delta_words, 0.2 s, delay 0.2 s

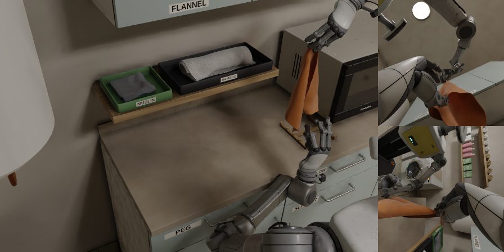R 372 514 1071, -61 77 21, -31 1 -95, 0, tips 18 48 133, 27 54 136, 7 53 137, -12 51 132. L 403 769 1008, -11 -62 78, -29 77 57, 61, tips 13 -18 134, 26 -112 135, 7 -79 135, -10 -44 71. Base. Camera 996, 0 61 80, 100 1 0

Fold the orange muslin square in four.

R down 1 tipaway 0 open 1t505536480i491475488m497486491r500500500 L left 4 up 11 away 15 tipaway 0 close 3t500497500i500500500m500500500r500500500 B500500500
